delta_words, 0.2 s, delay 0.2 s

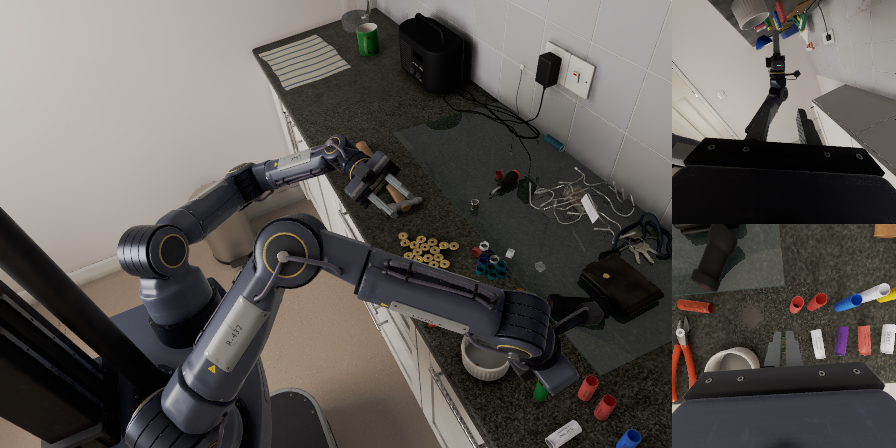R 232 759 337, 38 92 10, 34 -4 -94, 5. L 17 634 644, 51 -4 -86, 74 -48 46, 36. Camera 844, -12 72 69, 99 17 0

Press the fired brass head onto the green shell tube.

R left 4 tipnear 5 ccw 13 tipleft 9 open 3 L right 0 tipaway 0
